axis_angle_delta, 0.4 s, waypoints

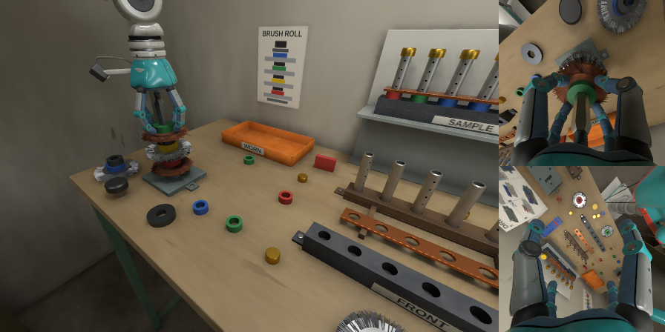R 354 -270 558, 0 0 -100, 0 100 0, 126, tips 0 -73 123, 72 0 123, 0 72 123, -72 0 123. L 461 410 139, -1 -1 -100, -7 100 -1, 52, tips 0 33 123, 33 0 123, 0 -32 123, -32 0 123. Base. Head 28 31. Camera 156 42 305, 75 40 -52, 47 -88 0

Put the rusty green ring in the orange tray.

right position: 0.0 0.0 0.1
left position: 0.0 0.0 -0.2; rotation: -0.18 -0.89 0.42 0.1; gripper: 4.3; thumb: 0.0 -0.5 -0.1; index: -0.4 0.0 0.0; middle: 0.0 0.5 0.0; ring: 0.4 0.0 0.0
base: 0.0 0.0 -0.1
head: -0.2 0.0
